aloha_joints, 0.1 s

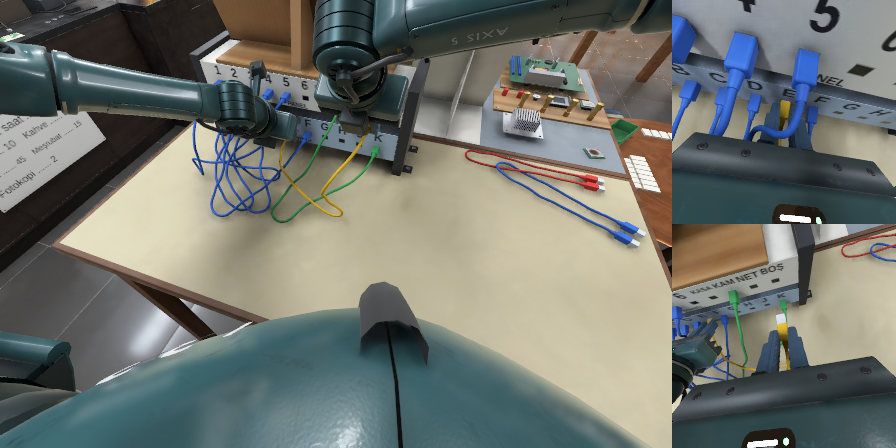R joints 114 6 -109 94 -104 78 -78, 523 17 189, 58 -12 -80, -21 -98 0, 13. L joints 100 39 -122 90 -132 34 -109, 646 196 73, 71 -14 -69, -20 -98 0, 13. Torso joints 340. Base. Head 8 52. Camera 104 10 460, 61 9 -79, 14 -99 0
[1.738, 0.681, -2.134, 1.578, -2.300, 0.594, -1.906, 0.12, 1.996, 0.097, -1.911, 1.641, -1.807, 1.356, -1.355, 0.12, 0.340, 0.000, 0.000, 0.000, 0.140, 0.908]

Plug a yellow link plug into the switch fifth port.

[1.736, 0.693, -2.133, 1.596, -2.316, 0.597, -1.896, 0.00, 1.997, 0.097, -1.910, 1.643, -1.807, 1.357, -1.353, 0.00, 0.340, 0.000, 0.000, 0.000, 0.140, 0.908]
